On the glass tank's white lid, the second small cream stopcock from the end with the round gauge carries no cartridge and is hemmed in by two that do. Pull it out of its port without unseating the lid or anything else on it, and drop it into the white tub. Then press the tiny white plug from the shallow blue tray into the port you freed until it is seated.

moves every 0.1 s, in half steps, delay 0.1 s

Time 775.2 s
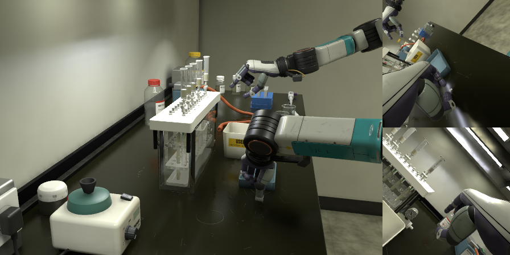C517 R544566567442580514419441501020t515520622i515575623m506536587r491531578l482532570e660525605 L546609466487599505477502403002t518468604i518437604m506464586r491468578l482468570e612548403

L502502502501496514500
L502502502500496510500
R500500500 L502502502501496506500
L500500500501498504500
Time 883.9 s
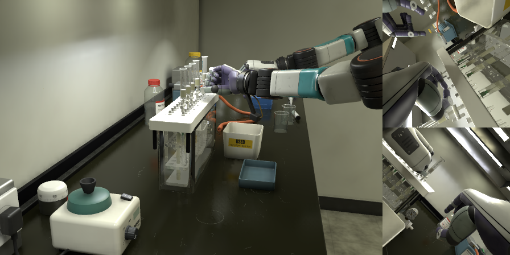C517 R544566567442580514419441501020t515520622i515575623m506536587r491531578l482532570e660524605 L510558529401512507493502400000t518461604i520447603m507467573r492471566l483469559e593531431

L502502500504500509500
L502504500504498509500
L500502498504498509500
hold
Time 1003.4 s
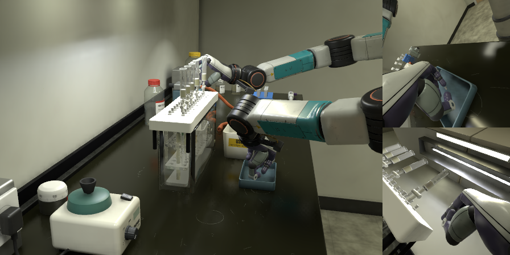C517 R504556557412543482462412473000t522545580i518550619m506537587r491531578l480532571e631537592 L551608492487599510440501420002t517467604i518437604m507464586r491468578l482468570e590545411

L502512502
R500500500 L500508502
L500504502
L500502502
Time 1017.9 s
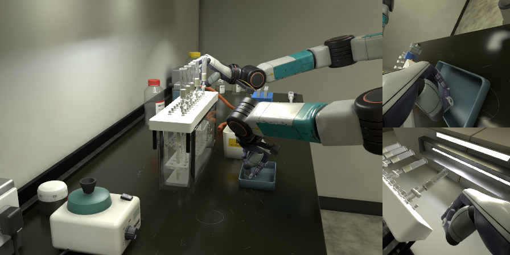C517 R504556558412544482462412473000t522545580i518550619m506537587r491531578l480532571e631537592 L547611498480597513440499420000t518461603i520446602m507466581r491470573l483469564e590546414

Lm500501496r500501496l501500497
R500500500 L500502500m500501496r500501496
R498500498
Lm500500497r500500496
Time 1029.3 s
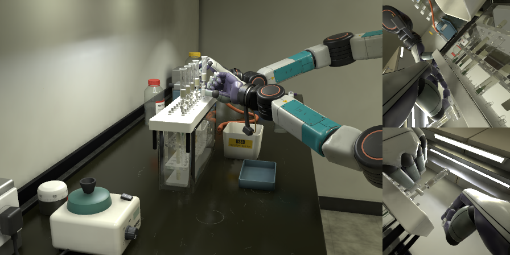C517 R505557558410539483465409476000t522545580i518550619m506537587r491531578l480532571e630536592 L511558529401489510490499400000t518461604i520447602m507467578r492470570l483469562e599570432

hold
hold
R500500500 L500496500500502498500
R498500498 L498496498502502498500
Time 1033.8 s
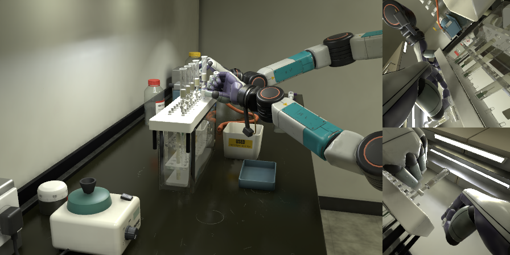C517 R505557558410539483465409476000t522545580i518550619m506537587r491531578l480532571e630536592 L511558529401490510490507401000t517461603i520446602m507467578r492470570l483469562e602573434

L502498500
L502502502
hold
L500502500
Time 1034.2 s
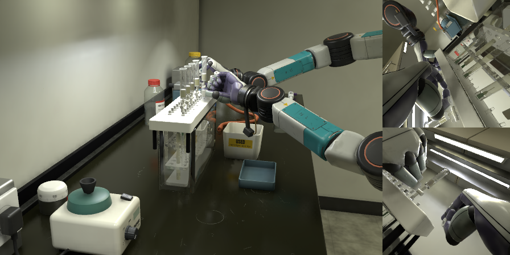C517 R505557558410539483465409476000t522545580i518550619m506537587r491531578l480532571e630536592 L511558529401490510489507401000t517461603i520446602m507467578r492470570l483469562e602574434

L500500500
hold
L502498498
L501498496
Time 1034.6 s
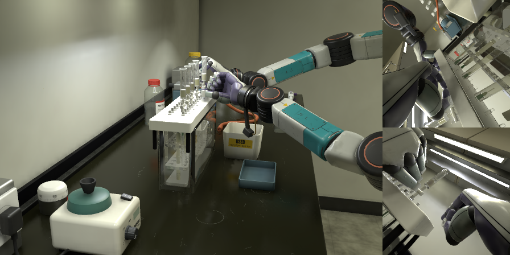C517 R505557558409539483465409476000t522545580i518550619m506537587r491531578l480532571e630536592 L511558529401490510489507401000t517461603i520446602m507467578r492470570l483469562e602574434

hold
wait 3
L500500498
hold
hold
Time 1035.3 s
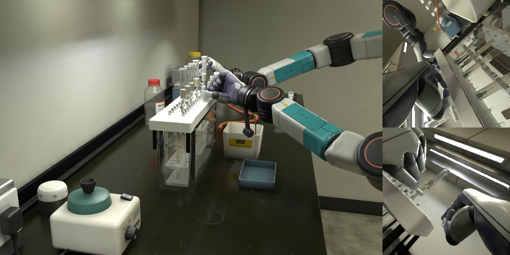C517 R505557558409539483465409476000t522545580i518550619m506537587r491531578l480532571e630536592 L511558529401490510489507401000t517461603i520446602m507467578r492470570l483469562e602574434

hold
hold
hold
L498500498t500498500
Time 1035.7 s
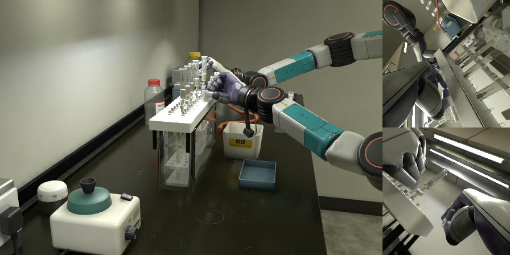C517 R505557559409539483465409476000t522545580i518550619m506537587r491531578l480532571e631536592 L511558529401490510489507401000t517460603i520447602m507467578r492470570l483469562e602574434

hold
L501498496i500502499
L499498496t501498499m500500499r500500498
Li501503499m500500498r500500497l501500500
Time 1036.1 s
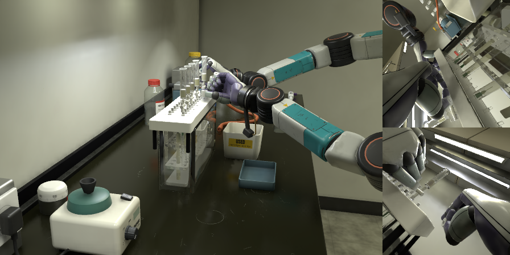C517 R505557558409539483465409476000t522545580i518550619m506537587r491531578l480532571e630536592 L511558528401490510490507401000t517459603i520447602m507467578r492470570l483469562e602574433

Lt501497498m500500497r500500496l501500499
L502500502t500499499i500501499
Li500501499m500500501r499500498l500500501
L500500500r499500500
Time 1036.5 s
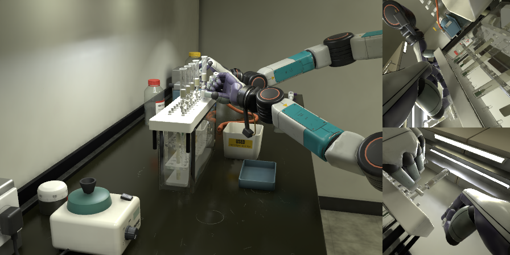C517 R505557558409539483465409476000t522545580i518550619m506537587r491531578l480532571e630536592 L511558528401490510489507401000t518459603i520448602m507467575r492470568l483469561e602574434

Lm500500502l500500502
L502498498r500500501l501499502
L503496496m500499501l501499502
L505496495
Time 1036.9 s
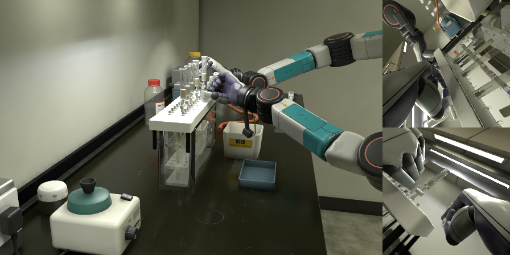C517 R505557558409539483465409476000t522545580i518550619m506537587r491531578l480532571e630536592 L511558528401490510489507401000t517459603i520448602m507467577r492470569l482469562e602574434

L509492496m500500501
L515490497
L519490495
R506498501500502498500 L526490493
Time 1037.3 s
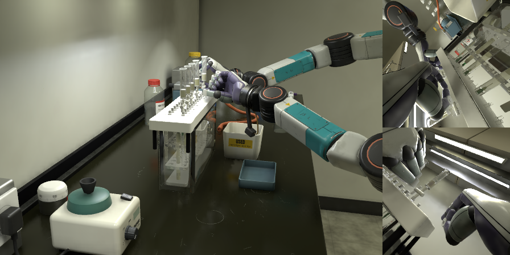C517 R505557558410539483466409476000t522545580i518550619m506537587r491531578l480532571e630536592 L513557527401490510490507401000t517459603i520448602m507467578r492470570l483469562e602573431

R521496498499508494500 L540486481
R538490493499516492500 L547486466499500496500t500499500i500501500l501500502
R551488489498518487500 L537492452496502487500t500504502i499495502m500499503r500500502l500500502
R556486486499520484500e534474535 L523496441494506477500t500511502i498486503m500498507r500500505l500500502
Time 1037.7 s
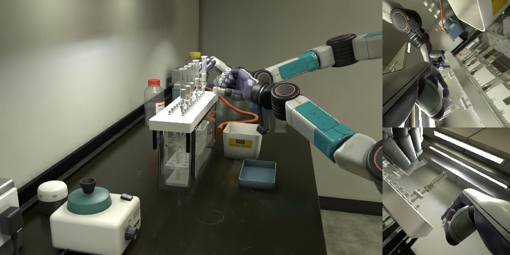C517 R509557558410542489460411479000t522545580i518550619m506537587r491531578l480532571e635537596 L520555523401492510490507401000t517459603i520447602m507467578r492470570l483469563e603573423

R557488478499524482500e520454526 L512500433491506470500t499513501i497483503m499497508r500500505l500500502
R555490467500528480500e506452513 L506504426492506468500t499511500m499499504r499498505l500499506
R549490454500530478500e488460498 L499504429492506468500t500506499m500499502l500499506
R539492442500530478500e469464482 L490502433492506468500
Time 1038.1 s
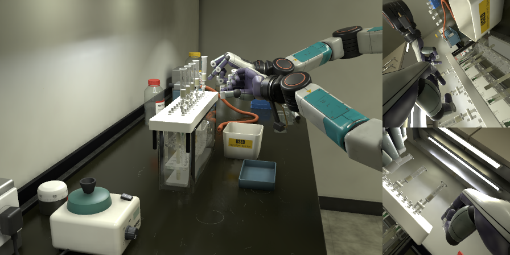C517 R522554554416554503446416489000t522545580i518550619m506537587r491531578l480532571e640530602 L524556509402513514486504401009t517472605i517431605m506464586r492470576l483469566e599559404

R526494436498528477500e448470462 L483500438491506470500
R514494435498528477500 L480500443493506472500
R497494438500528480500 L481500450493506474500
R480496443499526482500 L484498456494504477500
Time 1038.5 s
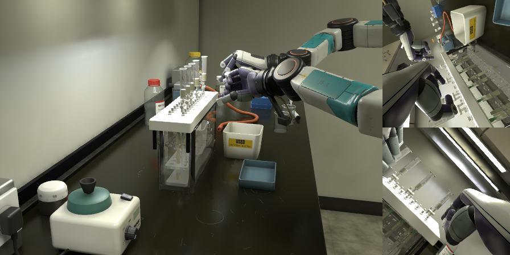C517 R529553541429567520432427503000t522545580i518550619m506537587r491531578l480532571e631523595 L521557495408535517483501402013t517474604i517430605m507464586r491468579l482468570e598539391

R470500452499522484500e440490428 L485498463495502481500
R467502459499518486500e450490432 L487500469497504483500
R467504469500514490500e462498442 L493498474496504487500
R469508482501510494500e472502454 L495498481498502489500
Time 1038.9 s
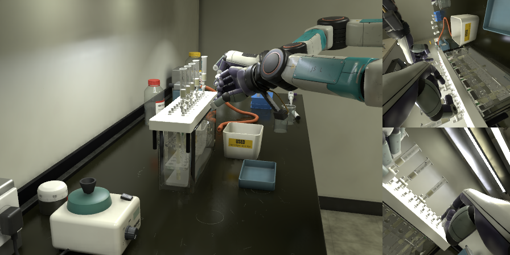C517 R523554531443576531424436516000t522545580i518550619m506537587r491531578l480532571e618521579 L517558487414549518480500402013t517474604i517430605m507464586r491468579l482468570e597525388

R467512494 L498498491499500494500
R467514500 L499500496
R475510503 L500498500
R484506501
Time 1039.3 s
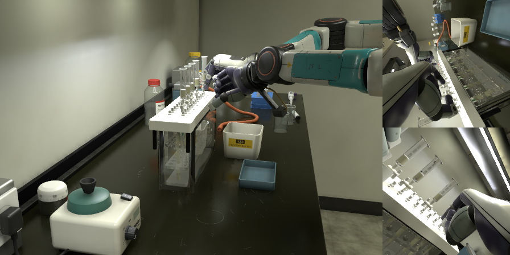C517 R516557529446577534423439519000t522545580i518550619m506537587r491531578l480532571e614523572 L517558484417553518479500402013t517474604i517430605m507464586r491468579l482468570e598522387

hold
R500502502 L502500500
hold
hold
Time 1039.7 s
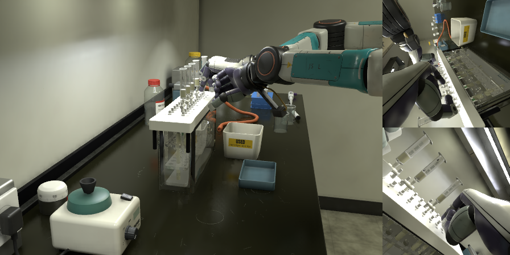C517 R514558529446577534424438519000t522545580i518550619m506537587r491531578l480532571e613524570 L517558484417553518479500402013t517474604i517430605m507464586r491468579l482468570e598522387

hold
hold
R502498502 L504498503
R502500502
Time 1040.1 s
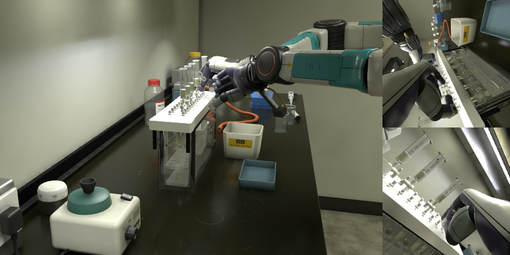C517 R514558529446577534424438519000t522545580i518550619m506537587r491531578l480532571e613524571 L517558484417553518479500402013t517474604i517430605m507464586r491468579l482468570e597522387

R502498500 L504498503
hold
L500500502
L500500502
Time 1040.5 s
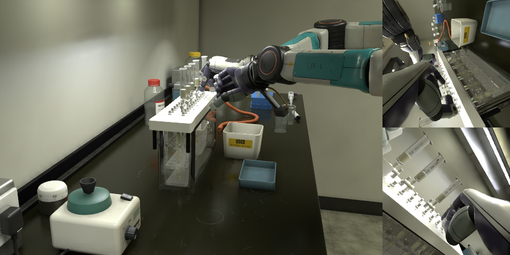C517 R514558529446577533424438519000t522545580i518550619m506537587r491531578l480532571e613524571 L517558484417553518479500402013t517474604i517430605m507464586r491468579l482468570e598522387

R502500502
hold
R500502500
R498502500
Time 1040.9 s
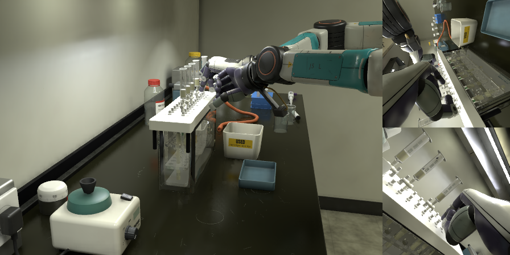C517 R514558529446577534424438519000t522545580i518550619m506537587r491531578l480532571e613524571 L517558484417553518479500402013t517474604i517430605m507464586r491468579l482468570e598522387

R498502498
hold
hold
R502498500
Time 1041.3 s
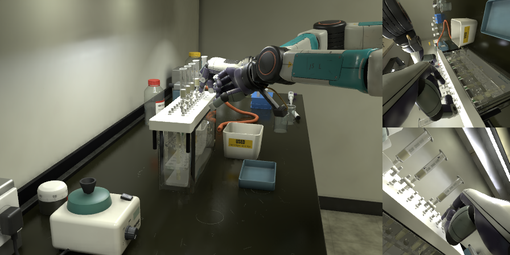C517 R513559529446577534424438519000t522545580i518550619m506537587r491531578l480532571e613524570 L517558484417553518479500402013t517474604i517430605m507464586r491468579l482468570e598522387

R502500500
R502502500
R502504500
R502504500
R502504500 L502498500
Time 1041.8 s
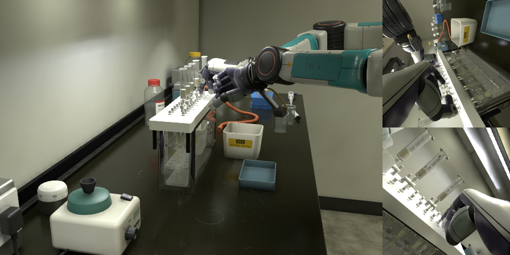C517 R513559529446577534424438519000t522545580i518550619m506537587r491531578l480532571e613525571 L517558484417553518479500402013t517474604i517430605m507464586r491468579l482468570e598522387

R500506500
R498508498
R498508498
R498510498
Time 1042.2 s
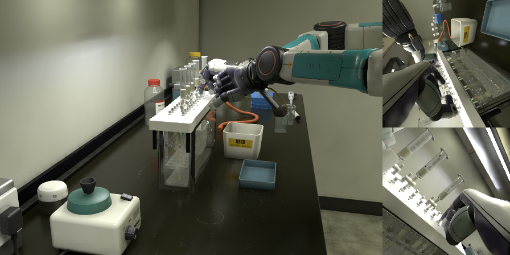C517 R513560529446577534424438519000t522545580i517551620m506537587r491531578l480532571e613525570 L517558484417553518479500402013t517474604i517430605m507464586r491468579l482468570e597522387

R498512500
R500514500i500497499 L500500500
R500514500
R500514502498500498500i501496499 L500500502
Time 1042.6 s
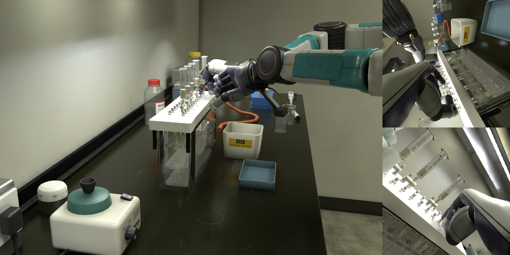C517 R513560529445577534424438519000t522545580i517552620m506537587r491531578l480532571e613526570 L517558484417553518479500402013t517474604i517430605m507464586r491468579l482468570e598522387

hold
Ri501495498
L498500500
hold
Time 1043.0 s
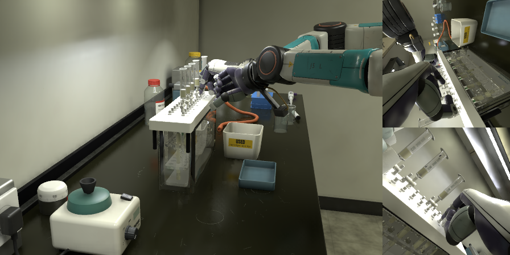C517 R513560529445577533424438519000t522545580i517552620m506537587r491531578l480532571e613526570 L517558484417553518479500402013t517474604i517430605m507464586r491468579l482468570e597522387

Ri500497499
R500514500i500498500
hold
R498510502i501493498 L498500502
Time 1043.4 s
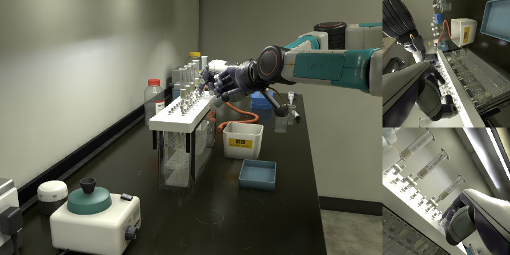C517 R513560529445577533424438519000t522545580i517555621m506537587r491531578l480532571e613526570 L517558484417553518479500402013t517474604i517430605m507464586r491468579l482468570e598522387

R500506502i501491497
R502502502i502491497 L500500502
R502500502i502490497e498490500
R502496500
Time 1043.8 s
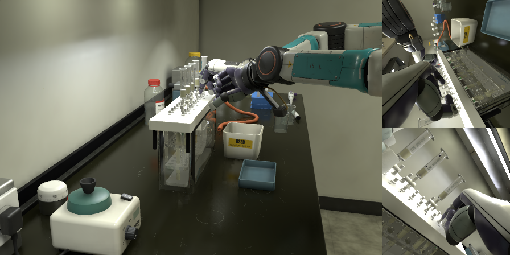C517 R513560529446577533424438519000t522545580i518552620m506537587r491531578l480532571e613526570 L517558484417553518479500402013t517474604i517430605m507464586r491468579l482468570e598522387

R502492498i501491497
R502490498
R500488498
R500488500i500499500
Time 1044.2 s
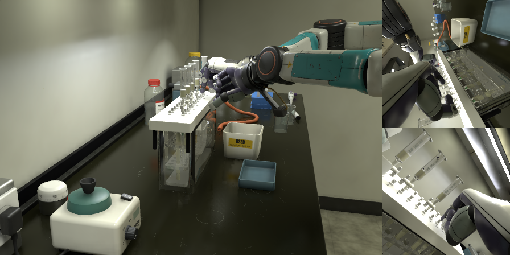C517 R513558529446577533423439519000t521544580i518545618m506537587r491531578l480532571e613524571 L517558484417553518479500402013t517474604i517430605m507464586r491468579l482468570e597522387

Ri500502501
hold
Ri500503501
Ri499502501
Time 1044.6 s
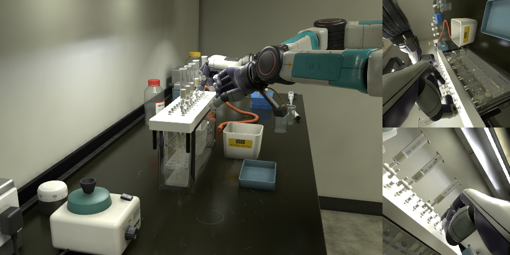C517 R513557529446578533423439519000t521545580i518548619m506537587r491531578l480532571e613523571 L517558484417553518479500402013t517474604i517430605m507464586r491468579l482468570e597522387

R500500500
R500504500
R502504498
R502504498
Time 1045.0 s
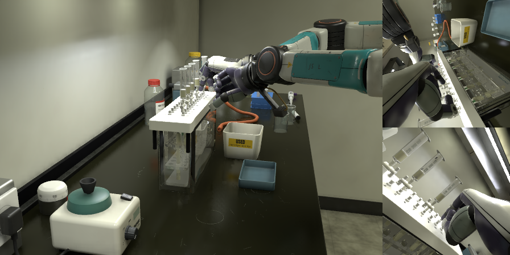C517 R513558530446577533424439519000t521545580i518550619m506537587r491531578l480532571e613523571 L517558485417553518479500402013t517474604i517430605m507464586r491468579l482468570e597522387

R498506498
R498506500
R500504500
R502506500
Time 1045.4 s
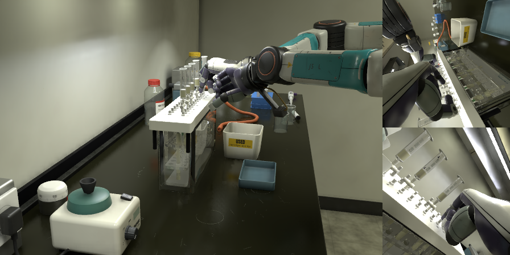C517 R513559529446578533423439519000t521545580i518550619m506537587r491531578l480532571e613524570 L517558484417553518479500402013t517474604i517430605m507464586r491468579l482468570e598522387

R500506498
R500508500
R502508502
R502510502
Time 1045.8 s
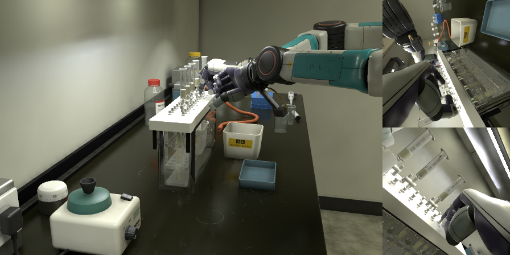C517 R513560529446577533424438519000t521545580i517551620m506537587r491531578l480532571e613525570 L517558484417553518479500402013t517474604i517430605m507464586r491468579l482468570e597522387

R500512500i500498499
R500514500
R500514502
R500514502
